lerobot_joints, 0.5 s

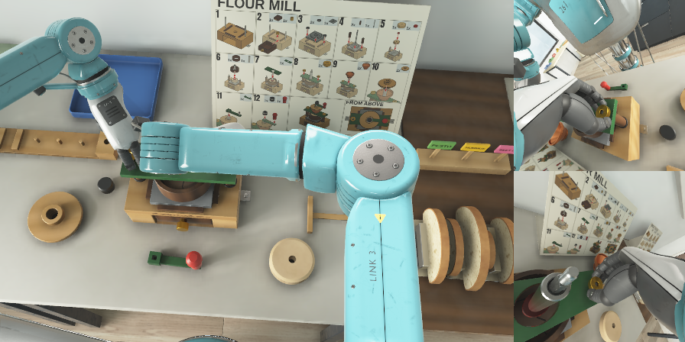R joints 88 10 -99 95 57 -107 134, 471 -64 169, 0 0 -100, 65 -76 0, 21, tips 15 28 124, 24 64 125, 6 65 125. L joints 86 21 -93 59 123 -90 -104, 473 117 169, -1 0 -100, 76 64 -1, 22, tips 15 -30 124, 24 -67 125, 6 -66 125. Torso joints 408. Base. Camera 111 -128 918, 42 1 -91, 6 -100 2
{"right_j1.pos": 87.9, "right_j2.pos": 10.0, "right_j3.pos": -99.4, "right_j4.pos": 94.7, "right_j5.pos": 57.1, "right_j6.pos": -106.5, "right_j7.pos": 133.6, "right_grip.pos": 22, "right_thumb_x.pos": 15.4, "right_thumb_y.pos": 28.3, "right_thumb_z.pos": 123.8, "right_index_x.pos": 23.7, "right_index_y.pos": 64.2, "right_index_z.pos": 125.0, "right_middle_x.pos": 6.1, "right_middle_y.pos": 64.6, "right_middle_z.pos": 124.7, "left_j1.pos": 85.7, "left_j2.pos": 20.8, "left_j3.pos": -93.0, "left_j4.pos": 58.6, "left_j5.pos": 123.1, "left_j6.pos": -90.3, "left_j7.pos": -104.2, "left_grip.pos": 23, "left_thumb_x.pos": 15.4, "left_thumb_y.pos": -29.8, "left_thumb_z.pos": 123.5, "left_index_x.pos": 23.9, "left_index_y.pos": -66.5, "left_index_z.pos": 125.5, "left_middle_x.pos": 6.0, "left_middle_y.pos": -66.4, "left_middle_z.pos": 124.8, "t1.pos": 407.7, "forward.pos": 0.0, "left.pos": 0.0, "turn_left.pos": 0.0}

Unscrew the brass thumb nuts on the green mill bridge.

{"right_j1.pos": 93.3, "right_j2.pos": 24.0, "right_j3.pos": -106.3, "right_j4.pos": 110.9, "right_j5.pos": 45.9, "right_j6.pos": -79.0, "right_j7.pos": 100.8, "right_grip.pos": 6, "right_thumb_x.pos": 16.3, "right_thumb_y.pos": 41.9, "right_thumb_z.pos": 120.0, "right_index_x.pos": 23.0, "right_index_y.pos": 56.7, "right_index_z.pos": 122.9, "right_middle_x.pos": 6.3, "right_middle_y.pos": 58.0, "right_middle_z.pos": 122.4, "left_j1.pos": 88.1, "left_j2.pos": 37.7, "left_j3.pos": -97.7, "left_j4.pos": 85.1, "left_j5.pos": 118.1, "left_j6.pos": -56.2, "left_j7.pos": -58.8, "left_grip.pos": 6, "left_thumb_x.pos": 17.0, "left_thumb_y.pos": -51.5, "left_thumb_z.pos": 116.4, "left_index_x.pos": 22.5, "left_index_y.pos": -53.3, "left_index_z.pos": 121.9, "left_middle_x.pos": 6.0, "left_middle_y.pos": -54.1, "left_middle_z.pos": 120.6, "t1.pos": 407.8, "forward.pos": 0.1, "left.pos": 0.0, "turn_left.pos": 0.0}
